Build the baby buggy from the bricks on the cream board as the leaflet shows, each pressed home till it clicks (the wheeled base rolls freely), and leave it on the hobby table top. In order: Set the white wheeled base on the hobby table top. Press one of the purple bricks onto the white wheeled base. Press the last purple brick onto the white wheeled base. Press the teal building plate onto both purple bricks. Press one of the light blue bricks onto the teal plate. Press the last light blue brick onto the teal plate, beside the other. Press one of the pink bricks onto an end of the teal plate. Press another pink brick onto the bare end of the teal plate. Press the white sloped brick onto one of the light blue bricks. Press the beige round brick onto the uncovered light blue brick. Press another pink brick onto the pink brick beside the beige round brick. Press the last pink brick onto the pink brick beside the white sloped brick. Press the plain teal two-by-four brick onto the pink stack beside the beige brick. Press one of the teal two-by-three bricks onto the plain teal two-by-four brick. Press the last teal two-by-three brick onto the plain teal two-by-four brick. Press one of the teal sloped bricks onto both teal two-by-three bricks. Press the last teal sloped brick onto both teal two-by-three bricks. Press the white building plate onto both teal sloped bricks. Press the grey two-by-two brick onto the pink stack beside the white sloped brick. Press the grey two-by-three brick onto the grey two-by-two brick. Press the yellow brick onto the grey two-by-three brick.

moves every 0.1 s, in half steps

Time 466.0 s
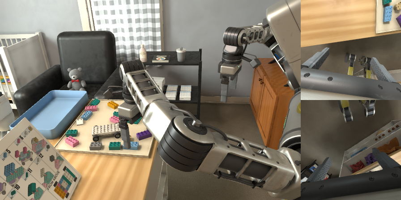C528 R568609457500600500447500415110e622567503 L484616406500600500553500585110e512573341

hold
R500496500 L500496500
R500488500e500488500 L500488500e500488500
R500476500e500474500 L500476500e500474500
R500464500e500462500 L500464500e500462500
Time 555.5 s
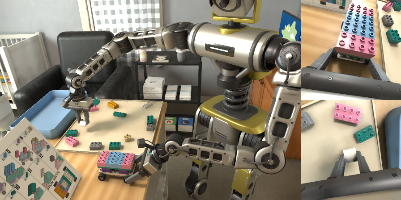C528 R413656492500600500405500530030e464574534 L471667421425564513518500598089e581630392

R557480407499560498500e491488482
R559480406500560500500e488496474
R559482406500558500500e485496465
R557480405500558500500e485498459
R557480407499560498500
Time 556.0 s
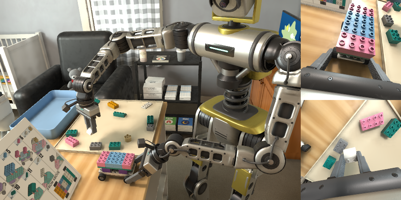C528 R429651467499600500433499574030e461572527 L471667421425564513518500598089e581630392

R557482407499560498500
R557482407500558500500
R556482409500556500500
R555484412500554500500
R553490412499556498500
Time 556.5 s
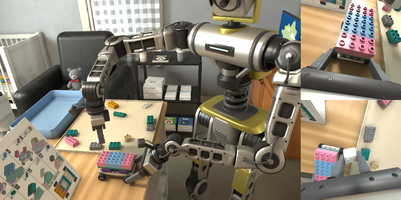C528 R444646443500600501479499598030e458573511 L471667421425564513518500598089e581630392

R552498410497556499500e497506422
R550506420500550500500
R540508434500542500500
R525508463500524500500
R508504486
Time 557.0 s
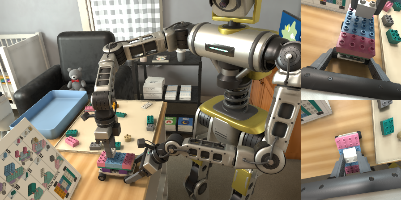C528 R456647424500600500518500598030e458576494 L471667421425564513518500598089e581630392

hold
hold
R500506500500502500500
R500512500
R500512500
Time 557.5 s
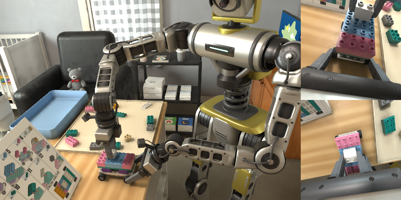C528 R456648424500600500519500598030e459576494 L471667421425564513518500598089e581630392

R498508501
R498510501
R498512501
R498520501
R498526501
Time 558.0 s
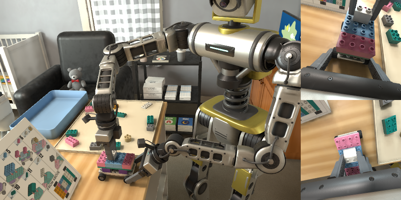C528 R456649424500600500519500598030e459577494 L471667421425564513518500598089e581630392

R498522501
hold
hold
R498512501
R498502501
R498500501
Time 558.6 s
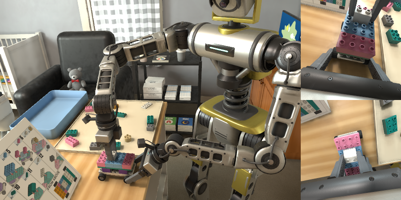C528 R456649424500600500519500598030e459577494 L471667421425564513518500598089e581630392

R498500501500500500514
hold
hold
R500500500
R500496500
R501476504
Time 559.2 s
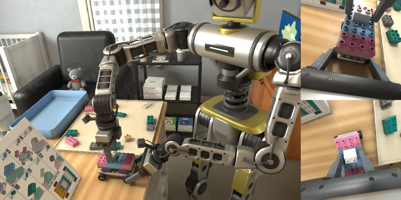C528 R456649424500600500519500598044e459577494 L471667421425564513518500598089e581630392

R503458514500502500500
R508462544500512500500
R513480576500520500500
R517506594500524500500
R519528598500524500500
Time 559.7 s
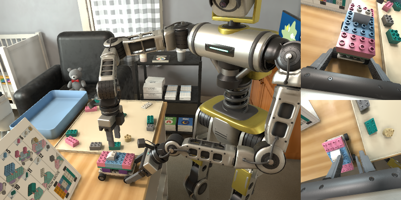C528 R458643438499600500531500595044e458573509 L471667421425564513518500598089e581630392

R518542596501526497500
R517546594501526497500
R517546594500526500500
R517544592500524500500
R515540582500522500500
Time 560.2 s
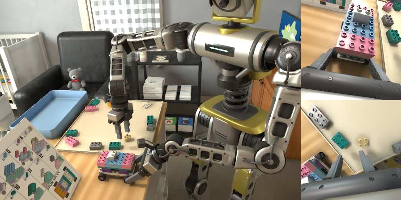C528 R463654464500600500553500585044e463575532 L471667421425564513518500598089e581630392

R513534565502518499500
R507518538
R502506512500502500500
hold
hold
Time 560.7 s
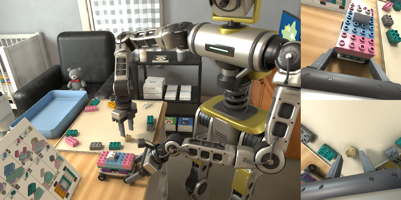C528 R465659473500600500559500581044e467575539 L471667421425564513518500598089e581630392

R497518499e494498489
R499536498e494510483
R499540498e495512487
R500534500
R498520501
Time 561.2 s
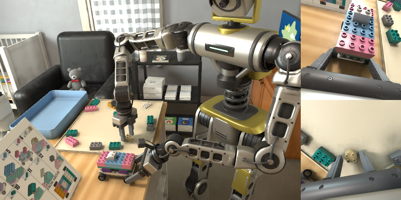C528 R464666472500600500559500581044e466577536 L471667421425564513518500598089e581630392

R500510500
hold
hold
R500500500500500500460
R500500500500500500460
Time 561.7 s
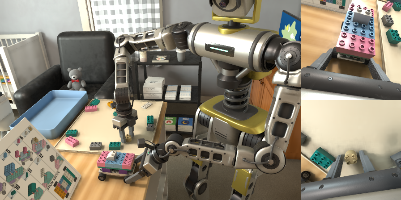C528 R464667472500600500559500581042e466577536 L471667421425564513518500598089e581630392

R500500500500500500460
R500500500500500500490
R500496500500500500490
R499476496500500500490
R498452488
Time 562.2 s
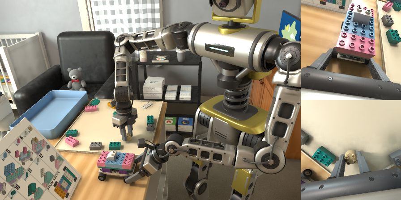C528 R464664472500600500559500581030e466577536 L471667421425564513518500598089e581630392

R498442460500490500500
R498442430500480500500
R497444410502476499500
R495446404502476499500
R496448401500474500500
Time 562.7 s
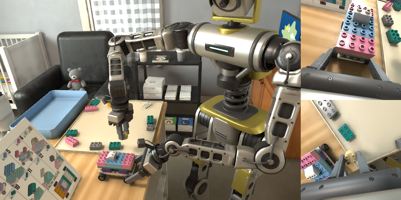C528 R464649452500600501543499590030e460575523 L471667421425564513518500598089e581630392

R496452401498474501500
R495458400498474501500e486488409
R496470401500474500500e492488403
R497490410500478500500
R498508424500482500500
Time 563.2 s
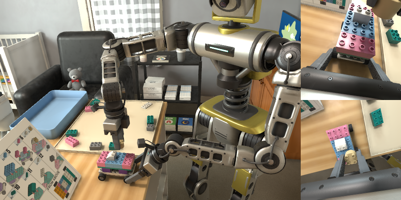C528 R463641426500600501522499598030e458573499 L471667421425564513518500598089e581630392

R497512456498490501500
R499506485
hold
hold
R498518501
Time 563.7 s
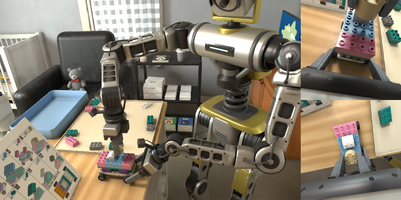C528 R463642423500600500519500598030e458574494 L471667421425564513518500598089e581630392

R498534501
R498534501
R498520501
R498512501
R500510500
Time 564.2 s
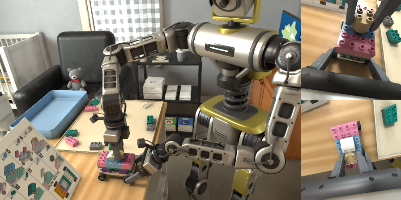C528 R463649423500600500519500598030e459577493 L471667421425564513518500598089e581630392

R500510500
R500512500
R498518501
R499524503
R499522503
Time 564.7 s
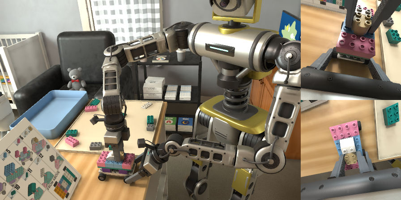C528 R463650423500600500519500598030e459578493 L471667421425564513518500598089e581630392

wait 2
R499510503
R499502503
R499500503
R499500503502500499514
hold
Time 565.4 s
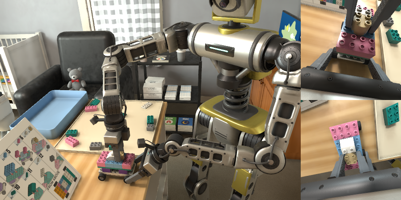C528 R463650423500600500519500598038e459578493 L471667421425564513518500598089e581630392

R500500500
hold
R500496500
R495476504500498500500
R486456509500494500500
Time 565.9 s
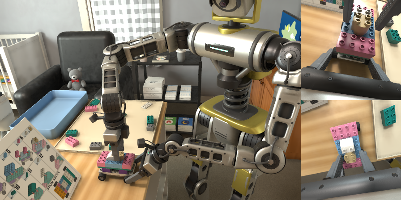C528 R462647424500600500518500598044e459577493 L471667421425564513518500598089e581630392

R465460526499484498500
R444478544499472498534
R431496555500466500500
R429506556500464500500
R431516555500466500500
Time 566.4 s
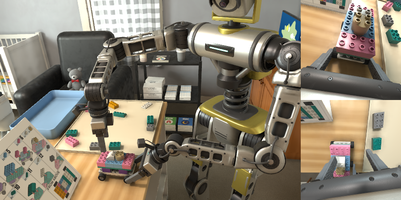C528 R446643436500600500491500600078e457573504 L471667421425564513518500598089e581630392

R433520555500468500500
R433524555500466500500
R429524556500464500500e503500526
R424526560500462500500e504502522
R423528562501460502500e501502515
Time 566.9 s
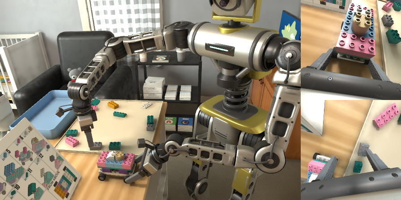C528 R427650451501600500460500592078e458574512 L471667421425564513518500598089e581629392

R423528562501460502500
R422524561500460500500
R424526560500462500500
R426526559498462501500
R434524552499464503500
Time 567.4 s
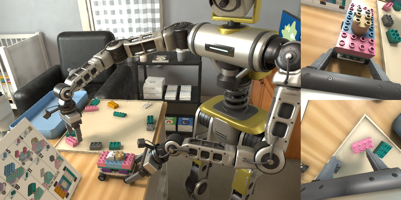C528 R407657467501600500431501572078e459577512 L471667421425564513518500598089e581630392

R444520544501470502500
R467512525500482500500
R488504509500494500500
hold
hold
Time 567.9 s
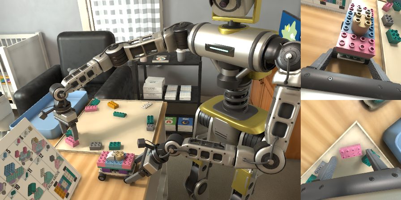C528 R401659472500600500424500565078e459580508 L471667421425564513518500598089e581630392

R500518500
R500536500
R500542500
R499534498
R499520498
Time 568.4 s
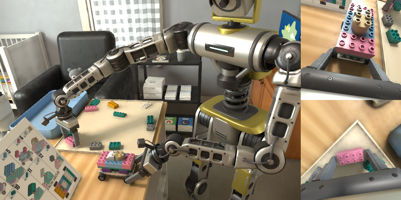C528 R401667472500600500424500565078e460584504 L471667421425564513518500598089e581630392

R500508500
hold
R500502500500500500460
R500502500500500500460
R500500500500500500460
R498500501
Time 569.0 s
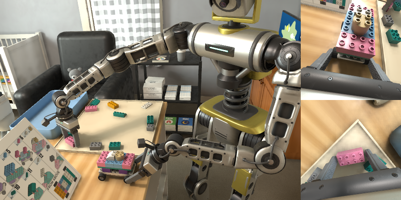C528 R401667472500600500424500565063e460585503 L471667421425564513518500598089e581630392

R498500501500500500460
R499500498500500500490
R501498497500500500490
R512480491500508500490
R527462481500516500500
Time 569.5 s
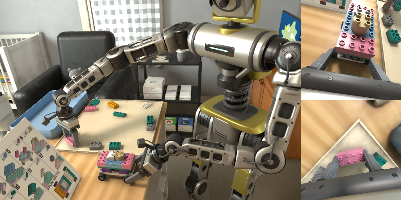C528 R403664470500600500426500568062e460584505 L471667421425564513518500598089e581630392

R547452466500526500500
R564452453500534500500
R576454445502536499500
R582460440501536497500
R585462437499538498500
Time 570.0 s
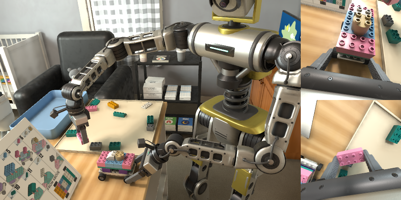C528 R422652457500600500450499586062e459576514 L471667421425564513518500598089e581630392

R584462437499538498500
R582462438499538498500
R582464438499536498500
R579468441500534500500e495484474
R575472443500532500500
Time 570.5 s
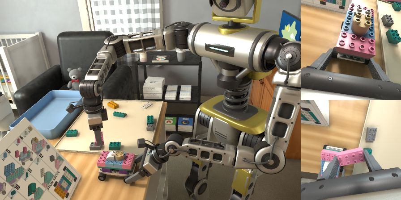C528 R443643441499600500480500598062e458572511 L471667421425564513518500598089e581630392

R576482445501532497500
R577492444499534498500
R579498441500534500500
R579502441500532500500
R574506445499530498500
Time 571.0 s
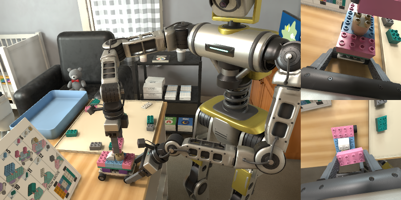C528 R464641426500600500510500600062e458573498 L471667421425564513518500598089e581630392

R563510456499526498500
R535506474500516500500
hold
hold
hold
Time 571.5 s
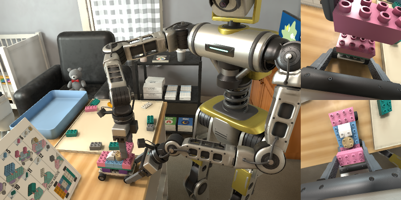C528 R471642421500600500519500598062e459575491 L471667421425564513518500598089e581630392

R500518500
R500536500
R500534500
R497520499
R498512501
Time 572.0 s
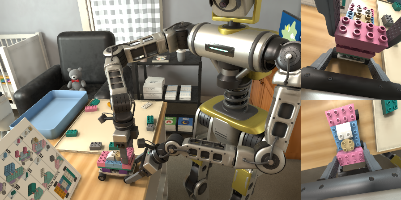C528 R471648421500600500519500598062e459578491 L471667421425564513518500598089e581630392

R498510501
R498512501
R498516501
R498524501
R498530501
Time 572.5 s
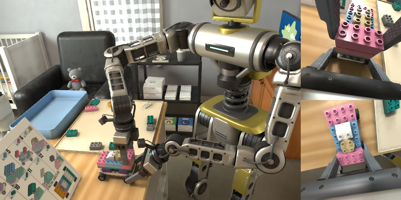C528 R471650421500600500519500598062e460579491 L471667421425564513518500598089e581630392

R498528501
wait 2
R498514501
R498502501
R498500501
R498500501500500500514
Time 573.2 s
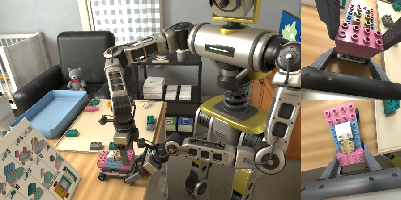C528 R471650421500600500519500598062e460579491 L471667421425564513518500598089e581630392

hold
hold
hold
R500496500
R500476500
R498454505e493470509
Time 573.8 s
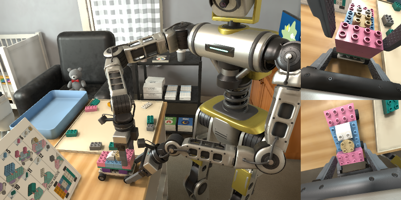C528 R471648421500600500519500598076e459578491 L471667421425564513518500598089e581630392

R485450529500498500500
R470462558500496500461
R459486579500494500500
R454506589500494500500
R453516594502494499500
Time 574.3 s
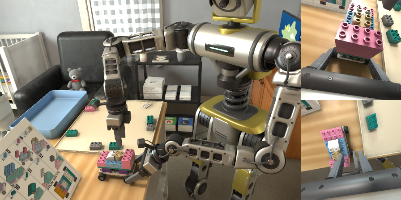C528 R463641437500600500516500599037e457572508 L471667421425564513518500598089e581630392

R453516594502494499500
R453516594500494500500
R453518594500494500500
R453516594500492500500
R451516593500492500500
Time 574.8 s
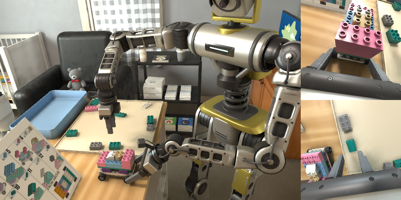C528 R450645462500600500510500600037e462571531 L471667421425564513518500598089e581630392

R452516594502494499500
R453516594502494499500
R453516594500494500500
R453516594500494500500
R452514594500494500500
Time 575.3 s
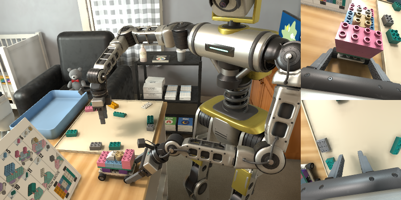C528 R437649487500600500504500600037e470569546 L471667421425564513518500598089e581630392

R451516593501492502500
R453516592501492502500
R453516594500494500500
R452514594500494500500
R452514594500494500500
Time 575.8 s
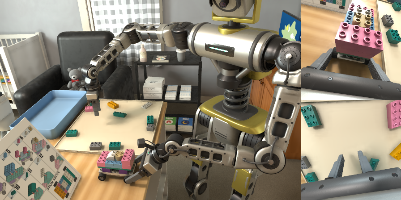C528 R424653512500600500498500600037e475568553 L471667421425564513518500598089e581630392

R453514592500492500500
R453516594500492500500
R453516592501492502500e488502490
R455516587503494501500
R459510575501494502500
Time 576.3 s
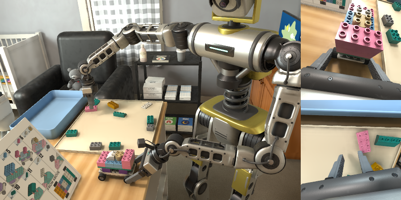C528 R412657536500600500492500600037e474569551 L471667421425564513518500598089e581630392

R471510562
R483506534
hold
hold
R500500500
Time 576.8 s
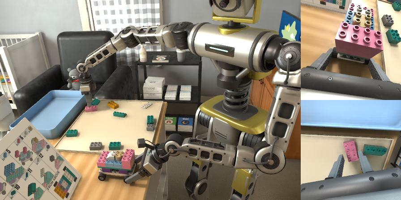C528 R408659545500600500490500599037e472571548 L471667421425564513518500598089e581630392

R501502502
R498510501
R498520501
R498522501
R500520500
